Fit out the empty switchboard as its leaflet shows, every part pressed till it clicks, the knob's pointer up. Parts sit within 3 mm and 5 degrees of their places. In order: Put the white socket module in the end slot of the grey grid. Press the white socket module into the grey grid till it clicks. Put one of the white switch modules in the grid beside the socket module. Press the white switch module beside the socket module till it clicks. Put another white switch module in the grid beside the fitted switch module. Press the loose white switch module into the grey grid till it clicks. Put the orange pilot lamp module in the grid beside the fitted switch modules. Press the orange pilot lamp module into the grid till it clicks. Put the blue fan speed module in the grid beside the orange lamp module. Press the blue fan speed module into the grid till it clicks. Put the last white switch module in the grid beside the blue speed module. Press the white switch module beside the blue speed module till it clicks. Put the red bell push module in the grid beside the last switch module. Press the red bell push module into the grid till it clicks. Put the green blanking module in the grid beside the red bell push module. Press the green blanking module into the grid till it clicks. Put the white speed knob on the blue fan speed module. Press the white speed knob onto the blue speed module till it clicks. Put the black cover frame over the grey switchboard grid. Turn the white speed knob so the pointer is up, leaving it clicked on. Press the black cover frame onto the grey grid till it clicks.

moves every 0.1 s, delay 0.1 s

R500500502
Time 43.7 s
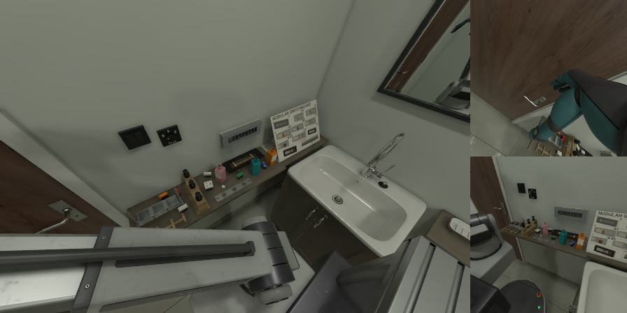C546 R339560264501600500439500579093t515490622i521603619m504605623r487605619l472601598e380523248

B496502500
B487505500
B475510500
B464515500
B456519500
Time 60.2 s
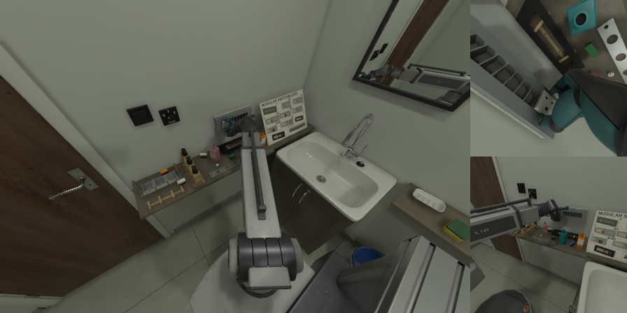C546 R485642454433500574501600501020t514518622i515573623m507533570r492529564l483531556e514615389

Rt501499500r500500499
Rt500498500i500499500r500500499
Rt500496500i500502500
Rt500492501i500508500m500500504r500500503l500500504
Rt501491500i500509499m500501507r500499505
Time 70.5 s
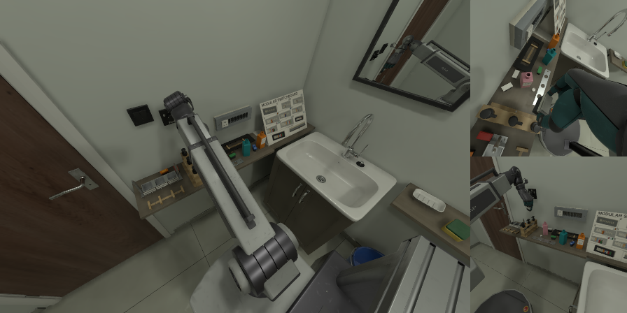C546 R454626401468595501589530534019t515518622i516572623m507532572r492528566l483530557e458579367

R522495513503512515500
R522496512503512515500
R521497512503511515500
R520499512503511514500
R520501511503511514500
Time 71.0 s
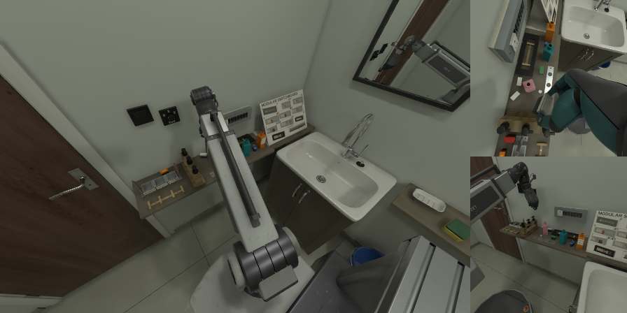C546 R465623407444582515583553518020t515518622i516572623m507533570r492528564l483530557e478577370

R520502511503511515500
R519502511503511515500
R519503511503511515500
R519504511503511515500
R519506512503512515500
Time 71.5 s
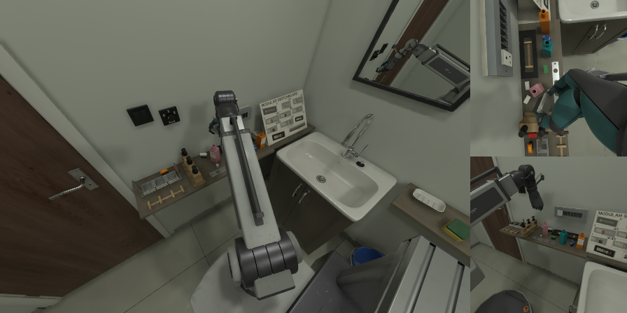C546 R475623414429563532568573506020t515518622i516572623m507533570r492528564l483530557e495581370

R518507512503512515500
R518508512503511515500
R518508513503511515500
R519510514503511515500
R519511515503511515500
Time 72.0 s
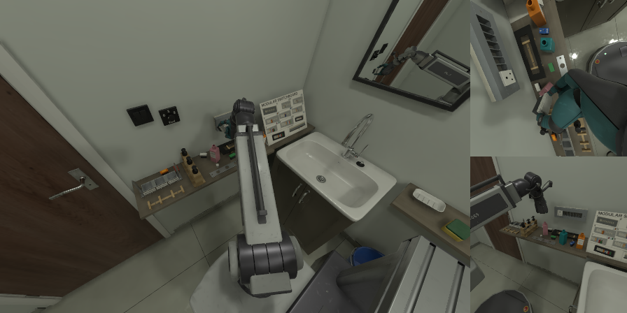C546 R484626420423540550545589498020t515518622i516572623m507533570r492528564l483530557e509589369

R519514516503511514500
R519516518503512514500
R519518522503512515500
R518521526503511515500
R514525534503511514500
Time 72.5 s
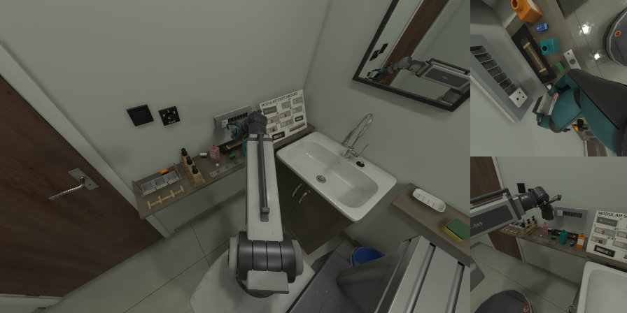C546 R495632430428515568518598497020t515518622i516572623m507533570r492528564l483530557e521602370

R508525540503510513500
R500518538501506508500t503520496
R493510530
R490504519
R493501510
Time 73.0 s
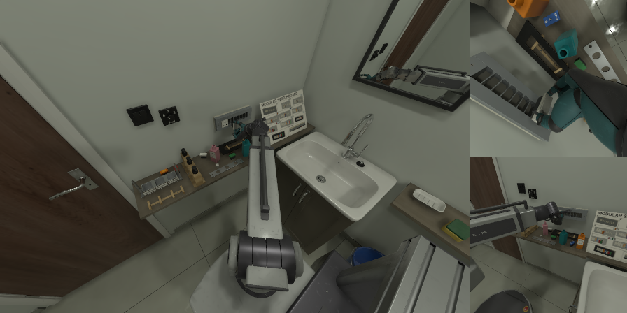C546 R498642448436500577499600499020t516518622i516572623m507533570r492528564l483530557e524615383

R495500506
R496500505
R497500504
R498500503
R498500502
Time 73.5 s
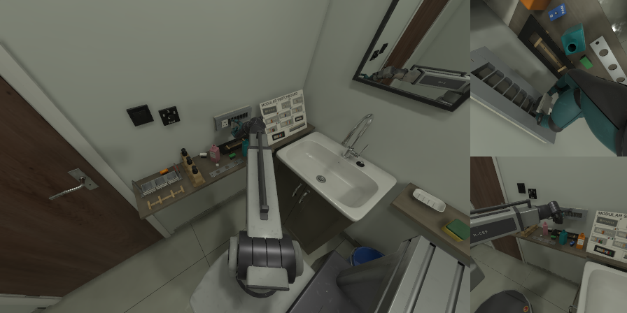C546 R496642452436500577500600499020t516518622i516572623m507533570r492528564l483530557e523615386

hold
hold
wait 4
R498501500
hold
R499500501
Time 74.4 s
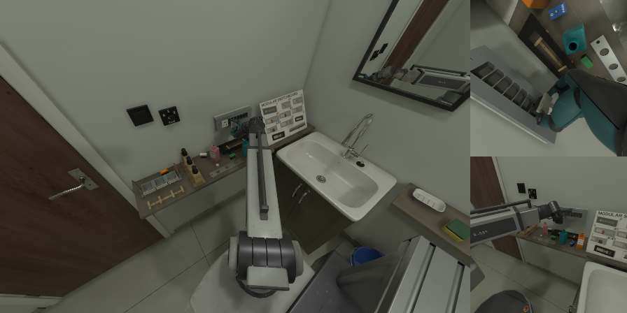C546 R495642452436500577500600499020t516518622i516572623m507533570r492528564l483530557e522615387

hold
R499500501
R495500503500501500500
R492500505501502501500
R492500507
R494500506500501500500
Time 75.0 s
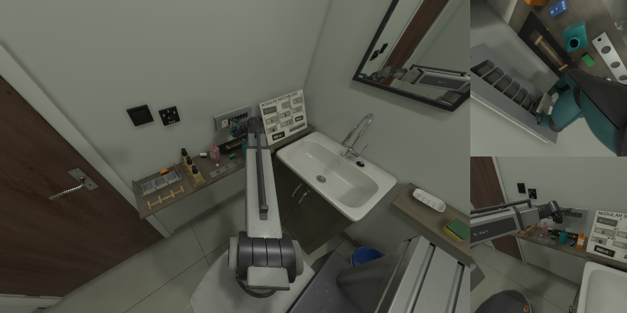C546 R494642453437500578499600500020t516518622i516572623m507533570r492528564l483530557e521615387

R496500505
R498501504
R499501504
R499501504
hold
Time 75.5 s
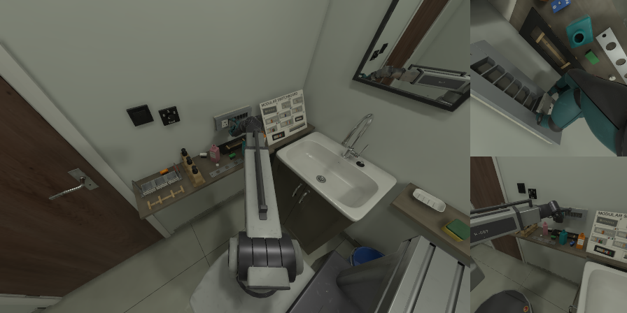C546 R492642455438500578499600500020t516518622i516572623m507533570r492528564l483530557e519615389

R498500502t501520495
hold
hold
hold
R496500505
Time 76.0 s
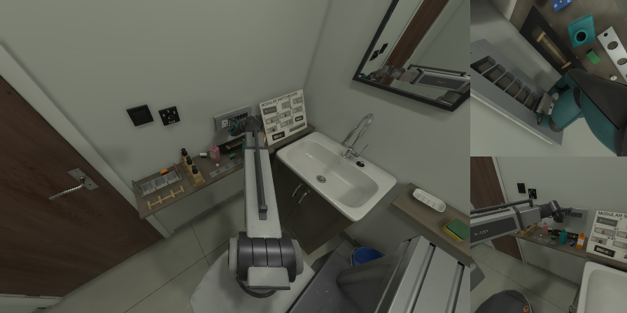C546 R492642456438500578499600500020t516518622i516572623m507533570r492528564l483530557e519615390

R494500508t501516497i501484497
R495500507t500505499i500495499r500500499l500501500
Rt500499500i501500500r500500501l500501500
Ri501500500r499500500l500500501
Rt500499500i501500500r500500499l500499500
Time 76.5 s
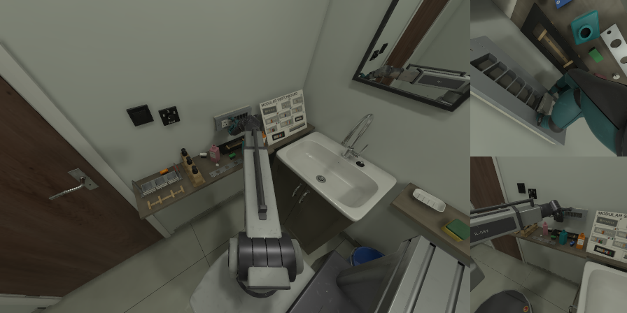C546 R491642458438499578499600500022t515516622i516574623m507533570r492528565l483531556e518615392

Rt500499500i500501500r500500499
Rt501497500i500502500
Rt501493500i500508500m500500505r500500503l500500502
Rt500492500i499508500m500501510r500501506l500501509
Rt499493500m499502511l500501507
